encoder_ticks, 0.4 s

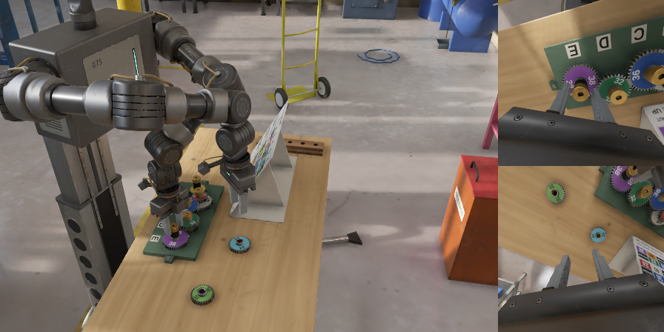R joints 100 4 -114 86 -68 12 115, 540 -55 225, 0 0 -100, -84 54 0, 41. L joints 82 -19 -120 96 -64 -10 -164, 324 -80 77, 0 0 -100, 15 99 0, 39. Torso joints 926. Base. Camera 1032 -856 988, -41 72 -56, 88 48 -2
3190,2093,756,3023,1274,2184,3352,41,2981,1827,687,3137,1322,1933,182,39,926,0,0,2048

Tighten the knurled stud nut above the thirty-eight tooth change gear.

3190,2093,756,3023,1274,2184,3352,41,2925,1853,757,3124,1237,1890,710,39,926,0,0,2048
